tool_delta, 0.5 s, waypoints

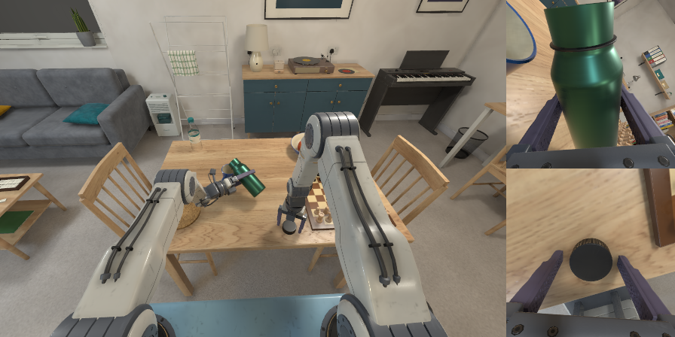R 151 746 459, 0 100 0, 92 0 -39, 80. L -17 654 668, 79 10 60, 33 -90 -30, 69. Camera 763, 0 67 74, 100 0 0

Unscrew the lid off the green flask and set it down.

R500500437 L501501500500500499490
